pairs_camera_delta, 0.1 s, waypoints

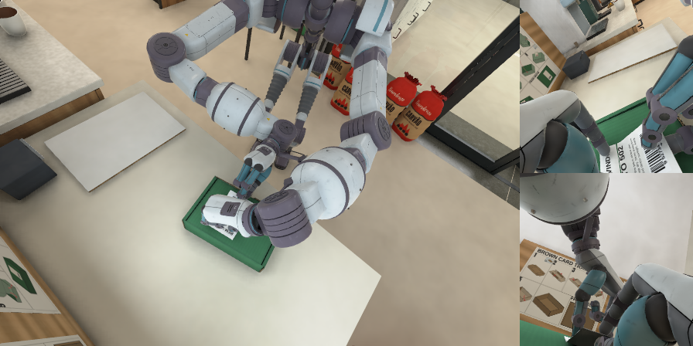R -51 67 692, -48 88 -1, -27 -16 -95, 0, tips 23 46 151, 25 70 154, 9 56 79. L -96 132 659, -18 49 85, 94 35 -1, 14, tips 21 -34 154, 23 -83 155, 9 -55 93. Base. Camera 740, 16 -50 -85

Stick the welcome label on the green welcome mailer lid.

R: position x=+0 y=+1 z=+0 rotation rx=+0.0 ry=+0.3 rz=+0.4 thumb thumb_x=+0 thumb_y=-1 thumb_z=+1 index index_x=-1 index_y=+3 index_z=+0 middle middle_x=+0 middle_y=-1 middle_z=+2 | L: position x=+0 y=+4 z=+3 rotation rx=-0.1 ry=+0.3 rz=+0.7 grip=+5 thumb thumb_x=-1 thumb_y=+5 thumb_z=+0 index index_x=+0 index_y=+1 index_z=-1 middle middle_x=+0 middle_y=+1 middle_z=+0 | base forward=+1 left=+0 turn_left=+0.0
